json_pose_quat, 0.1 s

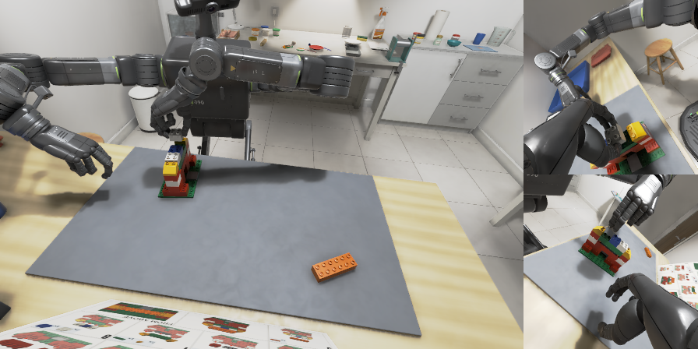R 503 -238 86, 0 0 -100, -2 100 0, 45, tips 15 17 124, 24 76 126, 7 77 125, -10 40 66, -21 39 60. L 403 -44 152, 0 0 -100, -4 100 0, 27, tips 15 -25 124, 24 -67 125, 6 -67 125, -10 -43 56, -22 -42 50. Base. Camera 965 172 525, -74 3 -68, -1 100 5
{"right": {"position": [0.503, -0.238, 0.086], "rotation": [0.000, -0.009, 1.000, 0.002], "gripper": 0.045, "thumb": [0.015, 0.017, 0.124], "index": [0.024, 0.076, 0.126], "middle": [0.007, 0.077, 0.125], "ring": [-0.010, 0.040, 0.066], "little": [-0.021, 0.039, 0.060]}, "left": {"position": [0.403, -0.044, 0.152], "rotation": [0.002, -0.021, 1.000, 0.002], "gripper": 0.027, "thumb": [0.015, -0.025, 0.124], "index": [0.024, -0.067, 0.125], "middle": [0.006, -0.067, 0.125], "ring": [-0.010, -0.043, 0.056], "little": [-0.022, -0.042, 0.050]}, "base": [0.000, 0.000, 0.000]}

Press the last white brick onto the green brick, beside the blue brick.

{"right": {"position": [0.502, -0.237, 0.087], "rotation": [0.001, -0.008, 1.000, 0.002], "index": [0.023, 0.076, 0.126], "middle": [0.006, 0.077, 0.125], "ring": [-0.010, 0.040, 0.065], "little": [-0.021, 0.040, 0.059]}, "left": {"position": [0.402, -0.048, 0.148], "rotation": [0.001, -0.017, 1.000, -0.002], "gripper": 0.012, "thumb": [0.016, -0.038, 0.121], "index": [0.023, -0.060, 0.124], "middle": [0.006, -0.061, 0.123]}}
